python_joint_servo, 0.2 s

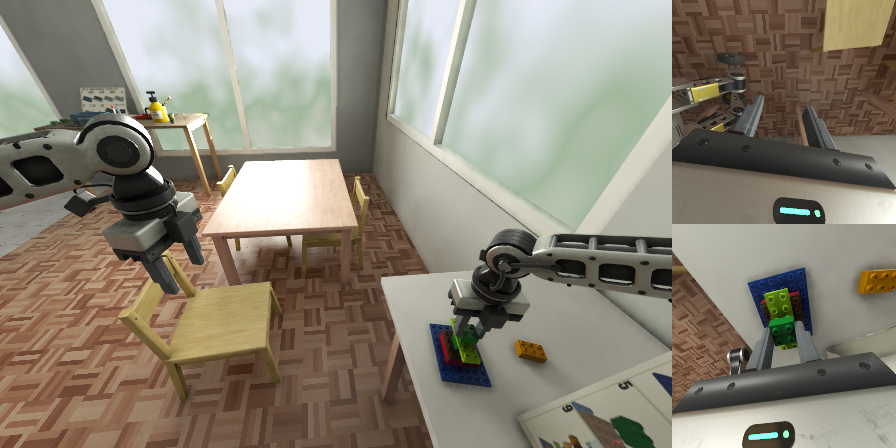R joints 94 47 -116 101 -92 66 54, 438 -228 828, 0 0 -100, -2 -100 0, 30. L joints 98 68 -89 116 97 -97 -45, 383 292 993, 1 0 -100, 100 -5 1, 55. Torso joints 392. Base. Camera 128 10 1283, 82 9 -57, 11 -99 0
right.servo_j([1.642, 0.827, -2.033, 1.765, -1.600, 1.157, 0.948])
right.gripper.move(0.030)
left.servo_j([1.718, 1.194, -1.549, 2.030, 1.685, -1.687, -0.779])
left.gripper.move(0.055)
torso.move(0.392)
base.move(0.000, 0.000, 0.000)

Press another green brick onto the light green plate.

right.servo_j([1.639, 0.826, -2.033, 1.764, -1.602, 1.155, 0.948])
right.gripper.move(0.001)
